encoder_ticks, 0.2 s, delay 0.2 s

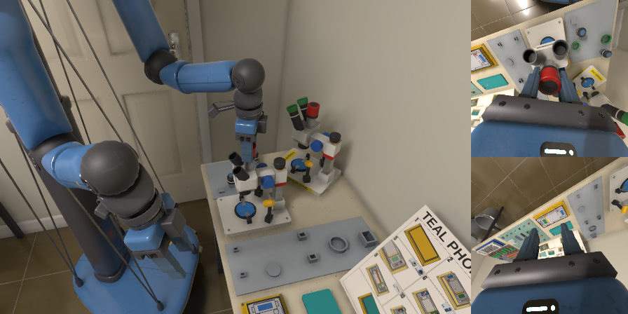R joints 35 -4 126 11 -106 -31, 396 -391 299, 32 0 -95, 0 100 0, 44. L joints -32 19 90 -1 -108 26, 482 -29 257, 2 0 -100, 9 100 0, 37. Torso joints 828. Base. Camera 543 -684 801, -11 75 -65, 99 14 -1
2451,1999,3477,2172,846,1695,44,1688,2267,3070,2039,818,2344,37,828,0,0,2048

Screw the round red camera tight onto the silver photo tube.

2451,1999,3477,2172,847,1695,44,1685,2269,3068,2030,815,1804,1,828,0,0,2048
